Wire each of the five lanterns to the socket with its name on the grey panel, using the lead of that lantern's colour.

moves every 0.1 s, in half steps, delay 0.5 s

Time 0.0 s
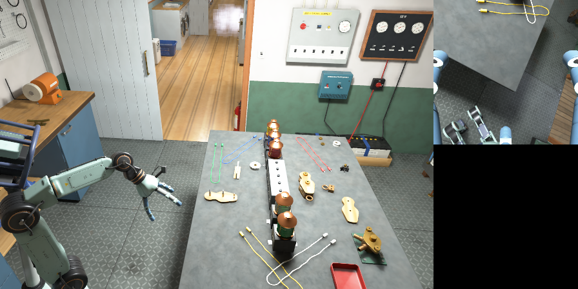C535 R451716454562578492494495400142t500418647i571541647m429541647e345678407

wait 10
R500496500
R500486500e499488498
R500474500e501472497
R500464500e501462497
R500456500e502460499
R500448500e502460499
R501450502e502460499
R501456502e502460499
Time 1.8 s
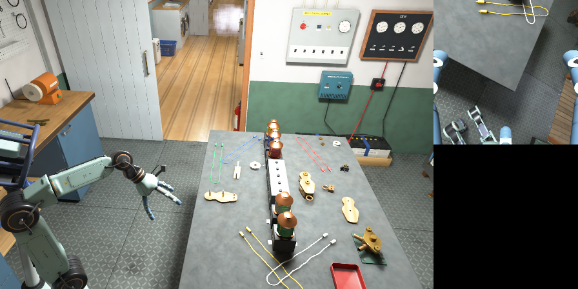C535 R451713454562578492494495400142t500418647i571541647m429541647e345677407

R500458500e502460499
R500460500e500462500
R500462500e499462498
R500462500e499460498
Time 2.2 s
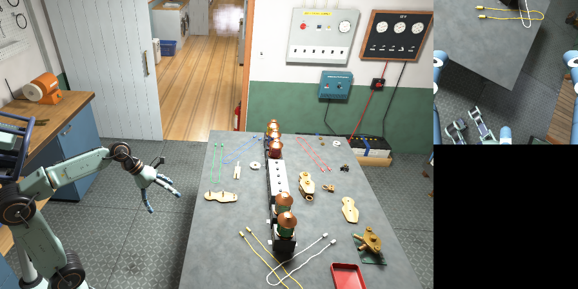C535 R451703454562578492494495400142t500418647i571541647m429541647e346668407

R500458500e499458498
R501454502502500499500e499456498
R503458501e499456498
R500458500e501456497
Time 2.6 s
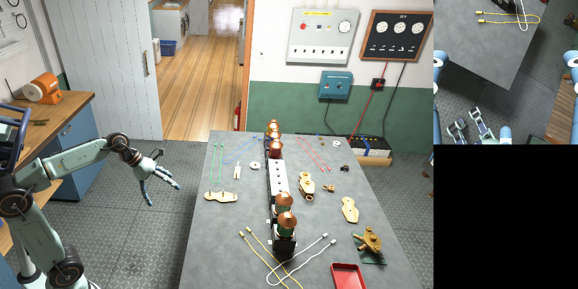C535 R451694454562578492494495400142t500418647i571541647m429541647e346660407

R500460500e501456497
R500466500e501456497
R500480500498500501500e501460497
Re502478499
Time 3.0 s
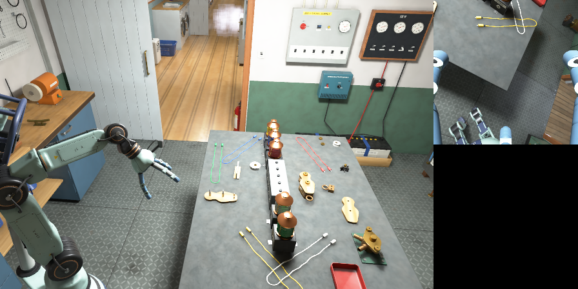C535 R451684454562578493494496400142t500418647i571541647m429541647e346651406

hold
hold
hold
hold
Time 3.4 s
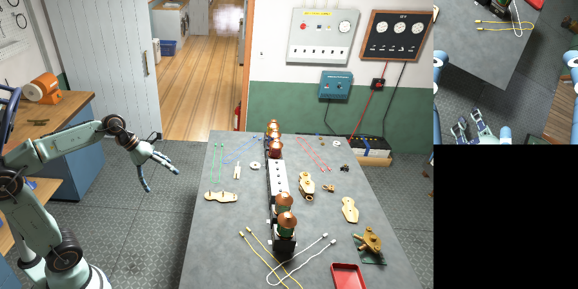C535 R451676454562578493494496400142t500418647i571541647m429541647e346641406

R503506514501496502500t500502500i498499500m502499500
R498512528502490504500t500512500i490494500m510494500
R492522546506484504500i490494500m510494500
R486530567510476506500t500510500i491495500m509495500
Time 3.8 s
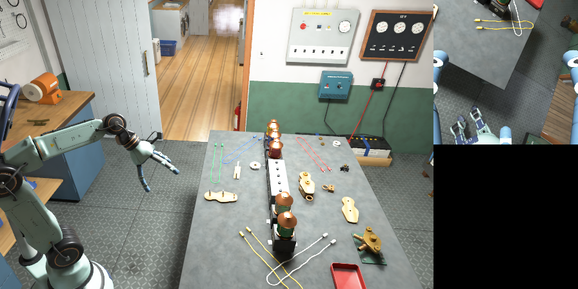C535 R451676454562578492494495400142t500418647i571541647m429541647e346638406

R480540590513468509500t500507499i491495499m509495499
R472546605516462510500t500506500i491495500m509495500
R462546613518460509500t500505500i491495500m509495500
R458542613520460508500t500506500i490494500m510494500
